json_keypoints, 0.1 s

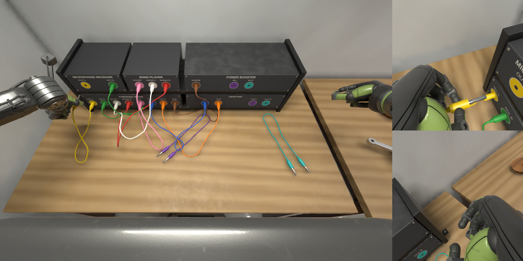R 461 -429 262, 54 52 -66, 56 -81 -18, 14, tips 17 26 106, 17 67 108, 6 43 74, -10 40 66, -22 39 59. L 490 443 161, 49 -16 -86, 0 -98 18, 2, tips 18 -33 107, 19 -55 109, 7 -45 62, -10 -43 56, -22 -43 51. Base. Head 0 58. Camera 89 0 640, 53 0 -85, 0 -100 0
{"right": {"points": [396.2, -490.9, 341.8, 452.0, -415.3, 265.3, 470.9, -442.9, 259.4], "thumb": [17.0, 26.3, 106.5], "index": [17.2, 67.3, 107.7], "middle": [6.2, 43.4, 74.0], "ring": [-9.9, 40.5, 66.2], "little": [-21.5, 38.9, 59.3]}, "left": {"points": [431.6, 461.8, 263.8, 490.5, 432.6, 162.8, 490.4, 453.8, 158.9], "thumb": [18.2, -33.4, 106.9], "index": [18.8, -54.7, 108.9], "middle": [6.7, -45.3, 61.5], "ring": [-10.3, -43.0, 55.6], "little": [-22.1, -42.5, 50.6]}, "base": [0.0, 0.0, 0.000], "head": [0.002, 1.017]}

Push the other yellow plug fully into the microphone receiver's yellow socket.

{"right": {"points": [396.6, -491.3, 341.8, 452.4, -415.5, 265.4, 471.4, -443.3, 259.3], "thumb": [17.0, 26.6, 106.7], "index": [17.5, 67.1, 107.8], "middle": [6.2, 43.5, 74.1], "ring": [-9.9, 40.5, 66.4], "little": [-21.3, 39.5, 59.6]}, "left": {"points": [456.9, 460.2, 266.3, 513.4, 431.8, 163.9, 513.2, 451.5, 160.3], "thumb": [18.2, -47.1, 98.7], "index": [22.6, -36.8, 95.8], "middle": [6.7, -45.4, 61.2], "ring": [-10.6, -43.5, 55.1], "little": [-21.7, -42.6, 50.7]}, "base": [0.0, -0.1, 0.000]}
